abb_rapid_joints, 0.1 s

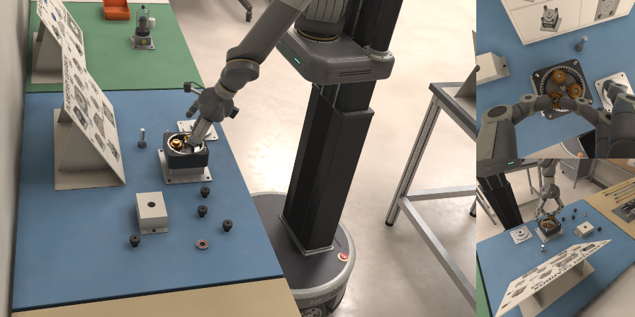R joints -64 44 -36 131 41 3 114, 487 134 131, 35 -21 -91, -47 -88 2, 13, tips 0 -20 158, 30 96 176, 0 16 160, -30 95 176. Torso joints 885. Base. Camera 960 1364 1044, -37 -72 -59, -92 37 12
MoveAbsJ [-64.0,43.5,-36.3,131.5,40.7,3.1,113.7], vmax, fine, tool0;
g_MoveTo 13.2;
Set_thumb [0.0,-20.2,158.5];
Set_index [30.3,95.7,175.6];
Set_middle [0.0,16.3,160.5];
Set_ring [-30.3,95.0,176.5];
Set_torso [884.6];
Set_base [0.0,0.0,0.0];

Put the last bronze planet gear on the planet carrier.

MoveAbsJ [-64.9,44.3,-37.0,131.2,43.1,3.6,116.1], vmax, fine, tool0;
g_MoveTo 0.0;
Set_thumb [0.0,-10.7,153.3];
Set_index [30.3,95.4,175.8];
Set_middle [0.0,1.1,152.4];
Set_ring [-30.3,94.9,176.6];
